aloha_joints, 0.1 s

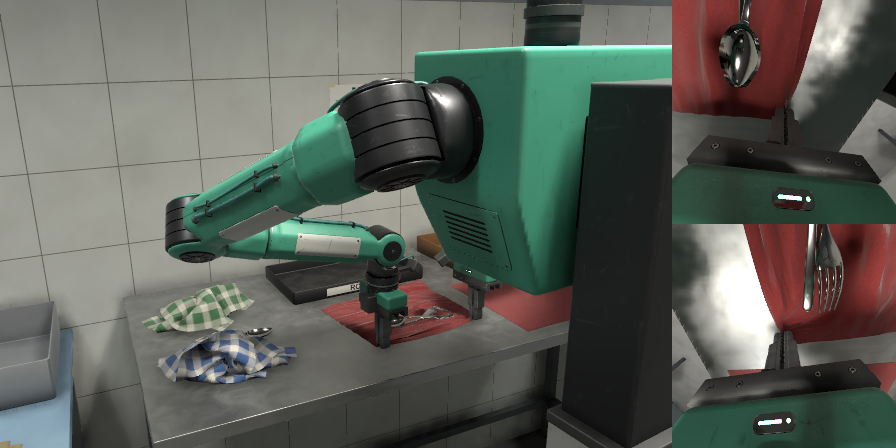R joints 67 49 -109 121 57 -69 -9, 389 -204 13, -1 0 -100, 100 0 -1, 3. L joints 63 27 -104 114 56 -77 4, 387 50 13, 0 -1 -100, -100 0 0, 3. Torso joints 781. Base. Camera -508 642 567, 85 -46 -27, -48 -87 -3
[1.106, 0.463, -1.823, 1.991, 0.984, -1.346, 0.078, 0.02, 1.174, 0.851, -1.910, 2.114, 0.987, -1.197, -0.152, 0.03, 0.781, 0.000, 0.000, 0.000]

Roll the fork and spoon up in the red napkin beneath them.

[1.110, 0.463, -1.816, 1.984, 1.005, -1.343, 0.065, 0.05, 1.180, 0.850, -1.906, 2.105, 1.023, -1.198, -0.172, 0.05, 0.781, 0.000, 0.000, 0.000]
